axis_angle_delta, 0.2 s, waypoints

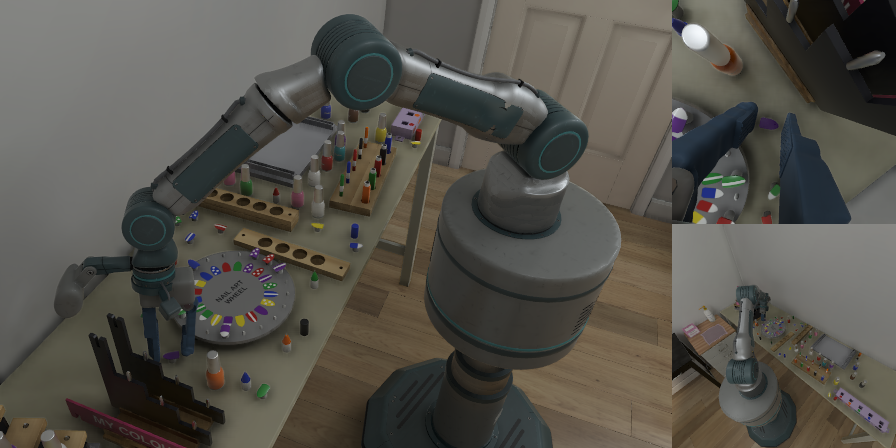R 350 632 842, -12 19 -98, 60 80 8, 34. Base. Camera -248 969 1672, 46 -61 -64, -78 -63 5

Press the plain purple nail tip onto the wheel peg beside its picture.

position: 0.0 0.0 -0.8; rotation: -0.05 0.05 1.00 1.0
base: 0.0 0.0 0.0
